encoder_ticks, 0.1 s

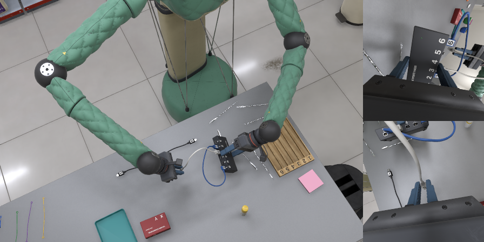R joints 54 83 -71 101 -70 58 -62, 677 -568 116, 18 48 -86, 93 -36 -1, 15. L joints 49 1 -61 75 -94 66 34, 728 -355 79, -26 -77 -59, -18 -56 81, 70. Torso joints 836. Camera 1145 -765 1692, -37 19 -91, 57 82 -6
2668,2991,1245,3195,1254,2705,1343,15,2610,2060,1356,2901,977,2799,2437,70,836

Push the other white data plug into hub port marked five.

2645,2983,1240,3163,1531,2619,1140,0,2585,2044,1394,2865,1041,2795,2348,60,836
